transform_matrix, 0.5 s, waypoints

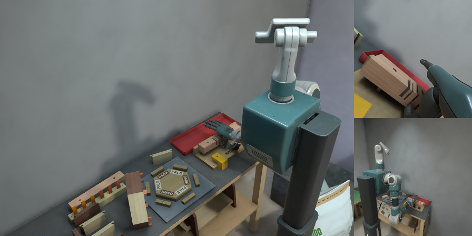R 491 -199 53, 51 0 -86, 86 1 51, 96, tips 16 13 109, 27 143 97, 4 153 102, -17 145 98, -38 123 85. Base. Camera -408 822 1186, 62 -52 -59, -67 -74 -5
matrix: -0.006 0.860 0.510 0.491 1.000 0.007 0.000 -0.199 -0.004 0.510 -0.860 0.053; gripper: 0.096; thumb: 0.016 0.013 0.109; index: 0.027 0.143 0.097; middle: 0.004 0.153 0.102; ring: -0.017 0.145 0.098; little: -0.038 0.123 0.085
base: 0.000 0.000 0.000

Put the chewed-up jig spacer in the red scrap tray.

matrix: 0.000 0.820 0.572 0.494 1.000 0.003 -0.004 -0.215 -0.005 0.572 -0.820 0.072; thumb: 0.016 0.018 0.106; middle: 0.004 0.153 0.103
base: 0.000 0.000 0.001
